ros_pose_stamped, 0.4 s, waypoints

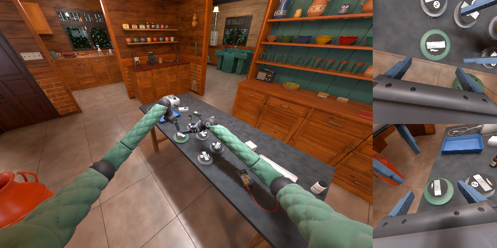R 921 -70 148, 49 69 -53, 82 -58 0, 110. L 926 43 174, 16 -24 -96, -83 -56 0, 110. Camera 154 -7 756, 80 -5 -59, -6 -100 0
right_pose: {position: {x: 0.9209, y: -0.0697, z: 0.1477}, orientation: {x: -0.776, y: -0.404, z: -0.431, w: 0.222}}
right_gripper: {position: 0.1095}
left_pose: {position: {x: 0.9262, y: 0.0432, z: 0.1744}, orientation: {x: 0.875, y: -0.463, z: 0.128, w: 0.068}}
left_gripper: {position: 0.1100}

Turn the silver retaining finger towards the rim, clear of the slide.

right_pose: {position: {x: 0.9200, y: -0.0682, z: 0.1481}, orientation: {x: -0.777, y: -0.403, z: -0.430, w: 0.222}}
left_pose: {position: {x: 0.9260, y: 0.0433, z: 0.1746}, orientation: {x: 0.874, y: -0.462, z: 0.130, w: 0.071}}
